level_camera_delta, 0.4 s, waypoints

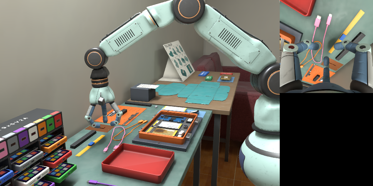R -136 375 927, 7 100 -3, -92 8 38, 44, tips 0 -30 133, 26 15 133, -26 15 133. Base. Camera 445, -1 26 96, 100 3 0

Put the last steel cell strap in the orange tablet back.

R641499558502500503501t500500500i500500500m500500500
